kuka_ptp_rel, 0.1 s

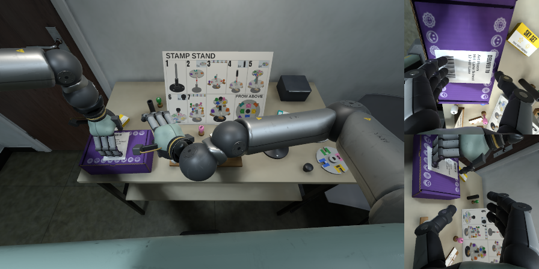R joints 65 24 -89 132 -28 -73 123, 448 123 219, 69 54 -48, 57 -1 82, 59, tips 0 -40 145, 23 37 147, 0 37 147, -23 37 147. L joints 108 49 -125 110 -65 2 -34, 496 288 105, 3 1 -100, 100 -4 3, 90, tips 0 54 145, 23 -53 146, 0 -53 147, -23 -54 146. Torso joints 755. Base. Head -3 56. Camera 127 -3 670, 56 -3 -83, -5 -100 0

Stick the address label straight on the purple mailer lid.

R: PTP_REL {A1 0.07, A2 0.00, A3 -0.05, A4 -0.02, A5 -0.02, A6 0.03, A7 0.09}
R: GRIP(59.7)
L: PTP_REL {A1 1.42, A2 0.55, A3 0.28, A4 0.32, A5 -1.14, A6 1.08, A7 -0.26}
L: GRIP(89.8)
